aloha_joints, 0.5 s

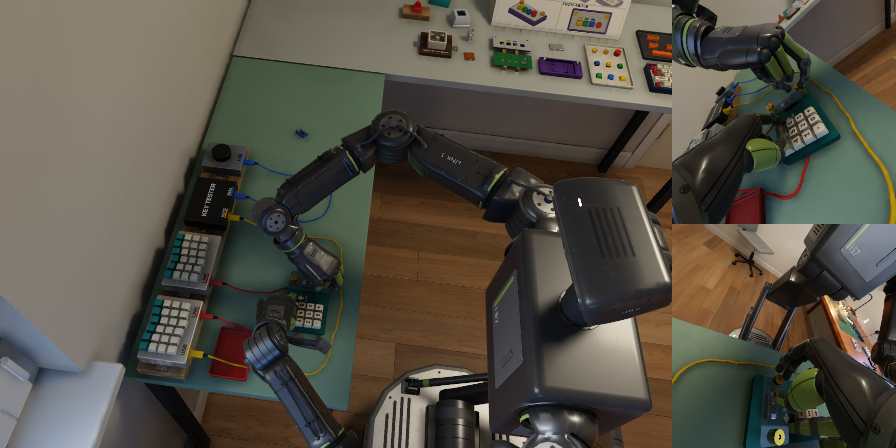R joints 91 33 -106 76 130 -95 -120, 427 -171 51, -6 2 -100, -94 35 6, 18, tips 17 29 124, 24 65 126, 7 60 124, -11 43 56, -22 42 51. L joints 50 8 -47 76 68 -74 -41, 499 -69 13, 0 -10 -99, -7 99 -10, 0, tips 33 -78 94, 29 -110 122, 6 -40 64, -10 -38 59, -22 -38 55. Torso joints 410. Base. Camera 379 390 1140, 3 -55 -84, -99 -12 4
[0.879, 0.132, -0.824, 1.324, 1.193, -1.295, -0.717, 0.00, 0.033, -0.078, 0.094, 0.029, -0.110, 0.122, 0.006, -0.040, 0.064, -0.010, -0.038, 0.059, -0.022, -0.038, 0.055, 1.583, 0.568, -1.851, 1.329, 2.263, -1.657, -2.094, 0.19, 0.017, 0.029, 0.124, 0.024, 0.065, 0.126, 0.007, 0.060, 0.124, -0.011, 0.043, 0.056, -0.022, 0.042, 0.051, 0.410, 0.000, 0.000, 0.000]

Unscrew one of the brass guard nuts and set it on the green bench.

[0.885, 0.127, -0.836, 1.317, 1.171, -1.314, -0.706, 0.00, 0.033, -0.079, 0.094, 0.028, -0.099, 0.125, 0.006, -0.040, 0.064, -0.010, -0.038, 0.059, -0.022, -0.038, 0.054, 1.683, 0.970, -1.951, 1.767, 2.254, -0.887, -1.164, 0.20, 0.016, 0.030, 0.124, 0.024, 0.065, 0.126, 0.006, 0.064, 0.125, -0.011, 0.041, 0.062, -0.021, 0.040, 0.056, 0.405, 0.000, 0.000, 0.000]
